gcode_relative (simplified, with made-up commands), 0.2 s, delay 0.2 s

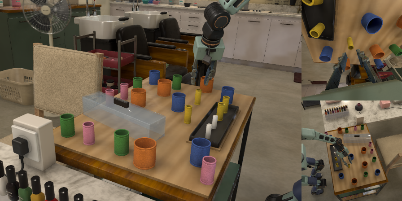R 514 -155 113, 22 -39 -89, 87 49 -1, 38. Base. Camera 231 885 443, 40 -84 -37, -90 -44 4

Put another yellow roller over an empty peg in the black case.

G91 G1 X0.4 Y-0.6 Z-0.7
